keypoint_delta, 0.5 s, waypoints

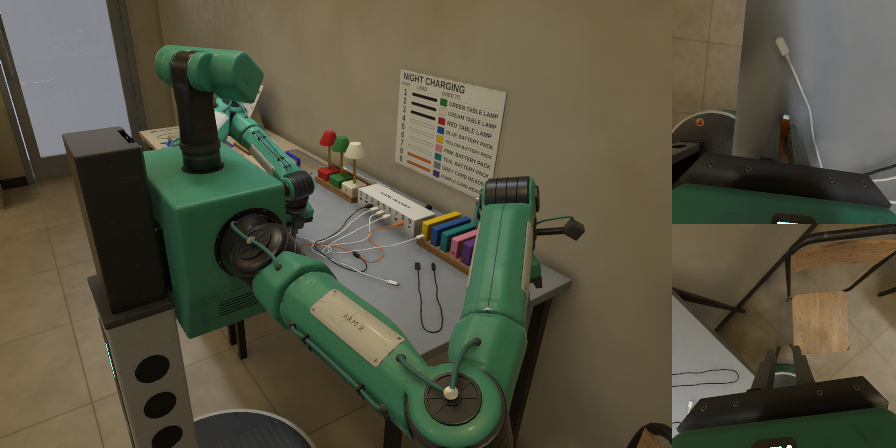R 323 507 690, 25 97 0, -2 0 -100, 25. L -138 706 1309, -17 94 30, 88 1 48, 12. Base. Camera 723, 0 45 89, 100 -1 0

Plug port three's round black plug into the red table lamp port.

L501498500513500507487500493 B500500500
